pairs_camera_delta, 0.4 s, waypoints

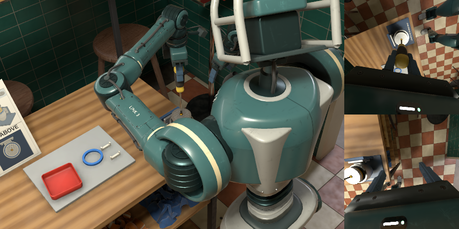R 177 -151 1566, -16 57 81, 70 -52 50, 90. L 22 -130 1387, 7 72 69, 14 67 -73, 29. Base. Camera 1172, -5 -72 -69

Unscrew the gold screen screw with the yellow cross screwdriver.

R: position x=+0 y=+0 z=+0 | L: position x=+0 y=-2 z=-2 rotation rx=+2.0 ry=+28.9 rz=+27.6 grip=-29 | base forward=+1 left=-1 turn_left=+0.0
